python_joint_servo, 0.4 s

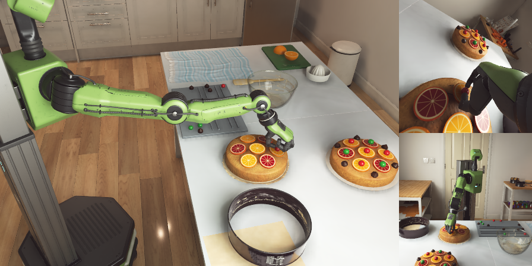R joints 70 38 23 -68 22, 619 -612 63, -7 7 -100, 56 -82 -10, 6, tips 18 31 106, 18 61 109, 6 43 67, -10 41 59. Torso joints 537. Base. Camera -259 -1182 907, 52 60 -61, 75 -66 0
arm.servo_j([1.227, 0.669, 0.410, -1.194, 0.383])
arm.gripper.move(0.006)
arm.move_thumb(0.018, 0.031, 0.106)
arm.move_index(0.018, 0.061, 0.109)
arm.move_middle(0.006, 0.043, 0.067)
arm.move_ring(-0.010, 0.041, 0.059)
torso.move(0.537)
base.move(0.000, 0.000, 0.000)

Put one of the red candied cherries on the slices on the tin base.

arm.servo_j([1.220, 0.670, 0.484, -1.257, 0.368])
arm.gripper.move(0.019)
arm.move_thumb(0.016, 0.021, 0.107)
arm.move_index(0.017, 0.072, 0.108)
arm.move_middle(0.006, 0.043, 0.069)
arm.move_ring(-0.010, 0.041, 0.062)
